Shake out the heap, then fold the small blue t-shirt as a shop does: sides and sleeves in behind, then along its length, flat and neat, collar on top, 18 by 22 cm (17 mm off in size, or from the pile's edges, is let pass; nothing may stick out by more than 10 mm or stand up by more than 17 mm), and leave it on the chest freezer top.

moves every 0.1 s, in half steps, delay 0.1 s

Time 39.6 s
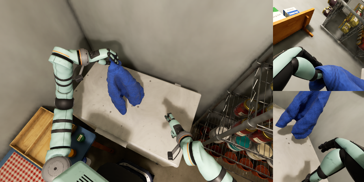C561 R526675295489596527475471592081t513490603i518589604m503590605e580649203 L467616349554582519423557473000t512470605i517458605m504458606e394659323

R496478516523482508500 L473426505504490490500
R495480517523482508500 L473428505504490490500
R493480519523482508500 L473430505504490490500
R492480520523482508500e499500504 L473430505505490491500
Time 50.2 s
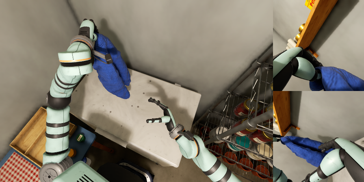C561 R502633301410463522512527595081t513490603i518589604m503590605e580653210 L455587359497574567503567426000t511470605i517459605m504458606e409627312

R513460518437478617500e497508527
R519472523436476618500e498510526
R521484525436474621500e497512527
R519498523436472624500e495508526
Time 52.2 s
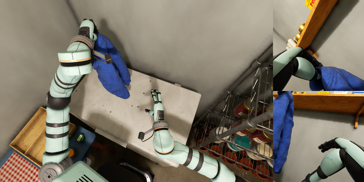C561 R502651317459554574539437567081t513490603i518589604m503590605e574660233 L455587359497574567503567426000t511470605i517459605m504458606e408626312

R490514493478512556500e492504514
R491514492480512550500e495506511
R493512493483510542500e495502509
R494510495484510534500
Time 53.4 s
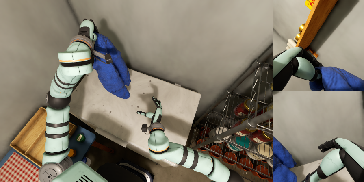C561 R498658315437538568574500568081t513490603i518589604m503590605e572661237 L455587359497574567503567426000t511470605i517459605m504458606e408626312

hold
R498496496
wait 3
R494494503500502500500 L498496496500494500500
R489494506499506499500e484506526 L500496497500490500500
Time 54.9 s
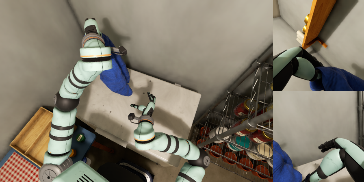C561 R492655322449548572582502557081t513490603i518589604m503590605e552678258 L455587359477574563526567430000t511470605i518459605m504458606e419624309

R482490516496512496500e416542537 L500498497500476500500
R483492515496512496500e419534531 L500498494501478501500
R482490513494512495500e424522525 L501498496501478501500
R482490513494512495500e431510520 L501498499500478500500
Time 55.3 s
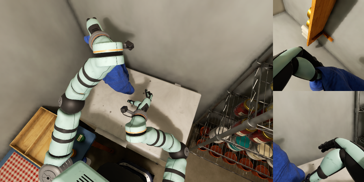C561 R489654326457553573587501550081t513490603i518589604m503590605e534687266 L455588359466574558538567436000t511470605i518459605m504458606e427622305

R482490513494510495500e441504516 L501496496500478500500
R482490513494510497500e447498513 L501498496500478500500
R483490515494510497500e452492510 L501498496501478499500
R482490513494510495500e459488508 L501498496501480499500
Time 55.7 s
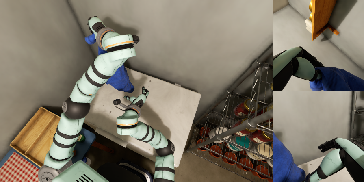C561 R485653330464558573590501543081t513490603i518589604m503590605e518688270 L455587359457575550548566443000t511470605i518459605m504458606e434619298

R485492510496508496500e471488508 L501500496501486501500
R490492505497506497500 L497498494501492501500e542496452
R496494502 L497496494e523502472
L497496494
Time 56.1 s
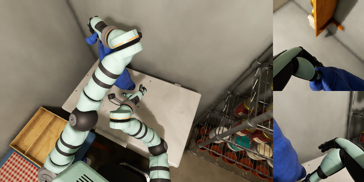C561 R482652333470562573592500538081t513490603i518589604m503590605e510686271 L455587359452574546554567449000t511470605i518459605m504458606e445616286

hold
hold
hold
hold
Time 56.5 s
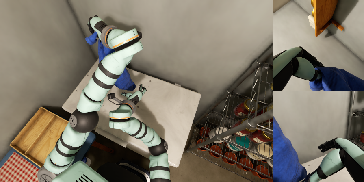C561 R482652333470562573592500538081t513490603i518589604m503590605e510686271 L455587359452574546553567448000t511470605i518459605m504458606e445615285

hold
hold
hold
R500496494
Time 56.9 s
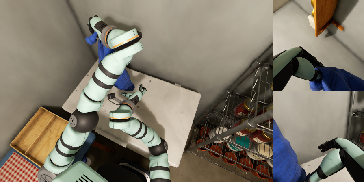C561 R482652333470561573592500538081t513490603i518589604m503590605e510686271 L455587359452574546553567448000t511470605i518459605m504458606e445615285

hold
hold
hold
hold
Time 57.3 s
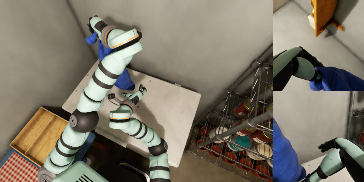C561 R482652333470561573592500538081t513490603i518589604m503590605e510686271 L455587359452574546553567448000t511470605i518459605m504458606e445615285

hold
hold
hold
R493502502504502501500
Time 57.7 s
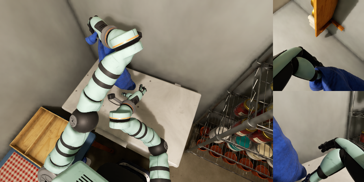C561 R482652333470561573592500538081t513490603i518589604m503590605e510686271 L455587359452574546553567448000t511470605i518459605m504458606e445615285

R486508506507506501500e511500500
R479512513510508504500e506502500
R474516519513508504500e503504500
R471516522514508505500e497508500
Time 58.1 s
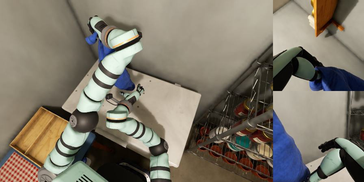C561 R479654335472556578594500534081t513490603i518589604m503590605e510686271 L456587359452574546553567448000t511470605i518459605m504458606e445615285

R472516521514508505500e490510499
R476512516513506504500e490508499
R482508510509504503500e493506499
R492504503504502501500
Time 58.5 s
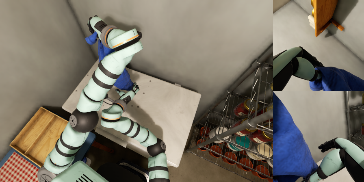C561 R473658340475548584596500529081t513490603i518589604m503590605e508688271 L455587359452574546553567448000t511470605i518459605m504458606e445615285

hold
hold
hold
hold
R497498503
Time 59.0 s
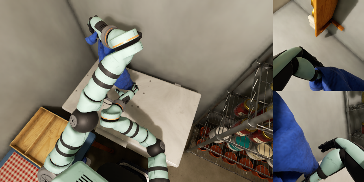C561 R473658341475547585596500528081t513490603i518589604m503590605e507689270 L455587359452574546553567448000t511470605i518459605m504458606e445615285

R495502509
R493506516
R491506522
R493504519
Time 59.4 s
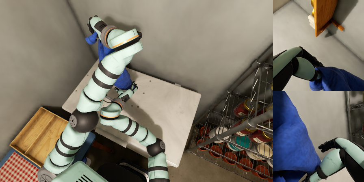C561 R471660344475547585596500528081t513490603i518589604m503590605e508688271 L455587359452574546553567448000t511470605i518459605m504458606e445615285

R495502511
R496500504
R499498499
hold
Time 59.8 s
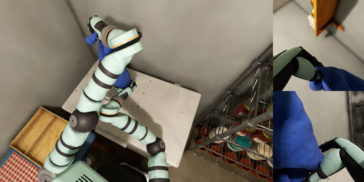C561 R470661347475547585596500528081t513490603i518589604m503590605e507686271 L455587359452574546553567448000t511470605i518459605m504458606e445615285

hold
Rt500501500i500499500m500499500
Rt500505501i500495501m500495500
Rt500504501i500494501
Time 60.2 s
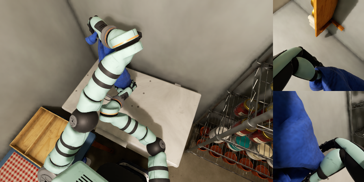C561 R470661347475547585596500528081t513491604i518588605m503589605e508686271 L455587359452574546553567448000t511470605i518459605m504458606e445615285

Rt500508501i500493501m500495500
Ri500495500m500495500
Rt500505500i500496500m500495500
Rt500504500i500496500m500495500
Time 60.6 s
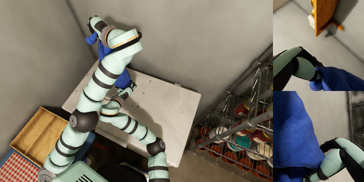C561 R470661347475547585596500528070t513499605i518580605m503582605e508686271 L455587359452574546553567448000t511470605i518459605m504458606e445615285

Rt500504500i500496500m500495500
Rt500504500i500496500m500495500
Rt500504500i500496500m500495500
Rt500504500i500496500m500495500
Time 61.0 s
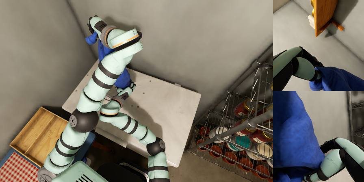C561 R470661347475547585596500528060t513503605i518575605m504576605e508686271 L455587359452574546553567448000t511470605i518459605m504458606e445615285

Rt500504500i500496500m500495500
Rt500504500i500496500m500495500
Rt500504500i500495500m500495500
Rt500504500i500495500m500495500
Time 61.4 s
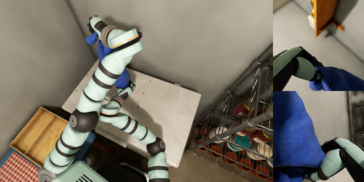C561 R470661347475547585596500528050t513508605i518570605m504570605e508686271 L455587359452574546553567448000t511470605i518459605m504458606e445615285

Rt500504500i500495500m500495500
Rt500504500i500495500m500495500
Rt500504500i500495500m500495500
Rt500504500i500495500m500495500
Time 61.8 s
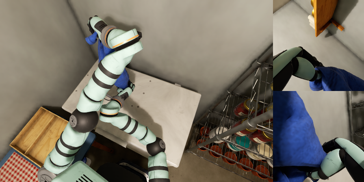C561 R470661347475547585596500528039t513512605i518564605m504564605e508686271 L455587359452574546553567448000t511470605i518459605m504458606e445615285

Rt500504500i500494500m500495500
Rt500505500i500494500m500495500
Rt500505500i500494500m500495500
Rt500505500i500494500m500495500
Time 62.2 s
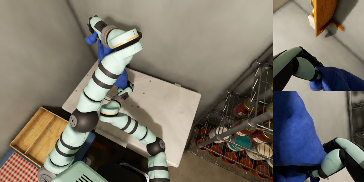C561 R470661347475547585596500528027t513517605i517557606m504557605e508686271 L455587359452574546553567448000t511470605i518459605m504458606e445615285

Rt500505500i500494500m500495500
Rt500505500i500494500m500495500
Rt500505500i500494500m500495500
Rt500505500i500494500m500495500
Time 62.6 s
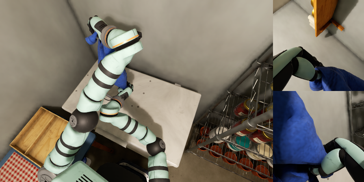C561 R470661347475547585596500528015t513523605i518549606m504551605e508686271 L455587359452574546553567448000t511470605i518459605m504458606e445615285

Rt500506500i500493500m500495500
Rt499506500i500493499m500495500
Rt499506500i500493499m500495500
Rt500506500m500494500
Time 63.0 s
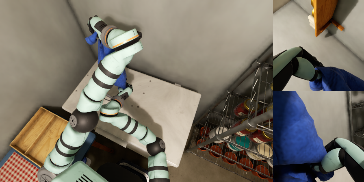C561 R470661347475547585596500528002t513529605i518542605m504545606e508686271 L455587359452574546553567448000t511470605i518459605m504458606e445615285

Rt500507500m500494500
Rt500509499m500494499
Rt501510497i499496499m500497498
Rt502518493i498490496m500494496
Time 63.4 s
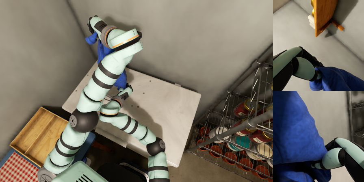C561 R470661347475547585596500528000t512531606i518543605m503541607e508686271 L455587359452574546553567448000t511470605i518459605m504458606e445615285

Rt503524490i498485493m501491495
Ri499485493
hold
Rt502524490
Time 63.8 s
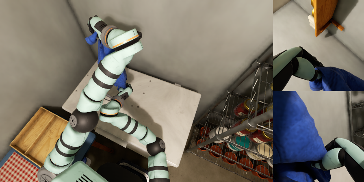C561 R470661347475547585596500528000t513532606i517542605m506541606e508686271 L455587359452574546553567448000t511470605i518459605m504458606e445615285

hold
hold
hold
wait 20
R508494491498500496500 L501504496499506499500e473510540
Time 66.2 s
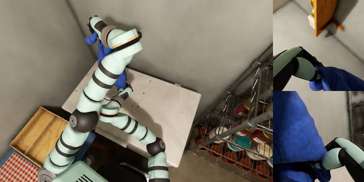C561 R470661347475547585596500528000t513532606i517542605m507541606e508686271 L455587359452574546553567448000t511470605i518459605m504458606e445615285

R519490485495498490500e524494501 L498502493499512499500e443518572
R528484482494494486500e534492499 L488500492500518500500
R535478475492492482500e535496498 L486500492497522500500
R539476471492492479500e532498498 L488504489497524500500
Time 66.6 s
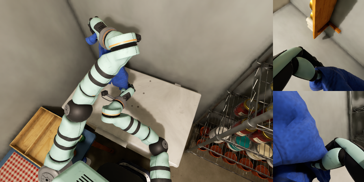C561 R474659345476551583595494530000t513532606i517542605m507541606e511685271 L456588359456575550549567444000t511470605i518459605m504458606e435618297

R542474470492492479500e532496498 L491506486499526499500
R543474469491494480500e532492498 L491506489497526500500e477536536
R542474470489494479500e531492496 L493508490497524500500e488538530
R543470472491492478500 L493510490497524500500e491538527
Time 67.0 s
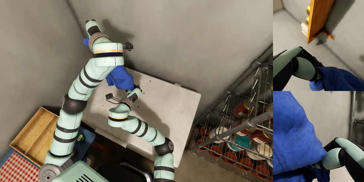C561 R483655339480559578591482537000t513532606i517542605m507541606e518685271 L454589358467576556537565434000t511470605i518459605m504458606e428626307

R544468470491492478500e538482495 L491512492497524500500e491538524
R546464469491492478500e538478495 L491516489497524500500e492540523
R546462469491492478500e535478495 L491518489497524500500e494540521
R543462469491492478500e532480495 L493518490497524500500e493538519
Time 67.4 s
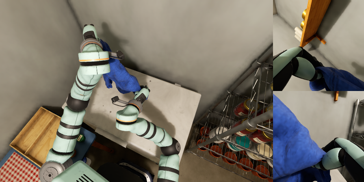C561 R494649333486567573584469544000t513532606i517542605m507541606e525682270 L452593357479577560523564427000t511470605i518459605m504458606e426634312

R543460469491492478500e527478495 L493520490497524500500e496536516
R542460470491492478500e527476495 L494522489496524499500e498536514
R539458473491494478500e527472495 L495522487496524499500e500536511
R537456472491494478500e524470495 L498522487497524500500e509538508
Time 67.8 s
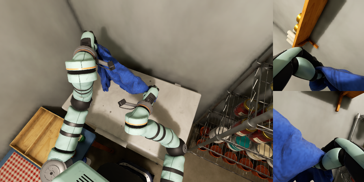C561 R504641327494574567575459552000t513532606i517542605m507541606e531677269 L451598355491578562509562422000t511470605i518459605m504458606e425643316

R535456472489492479500e524468492 L500524486497524500500e514540505
R533456474489492479500e532462489 L501524484497524500500e517540502
R533456474491492478500e547448479 L504524484497526500500e521538498
R532458472491492478500e553444473 L504524484496526502500e527536495
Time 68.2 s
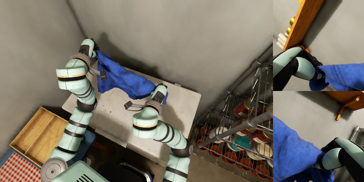C561 R512632322503579562564451559000t513532606i517542605m507541606e536670268 L451604353503579561494561421000t511470605i518459605m504458606e429652317

R529458472491492478500e546446472 L505522483496524502500e531532491
R526458475491492478500e539454473 L507520481497524500500e536530485
R525458477491492478500e530456474 L508518483497524500500e542526479
R523462478491492478500e527462474 L509520481497524500500e547522473
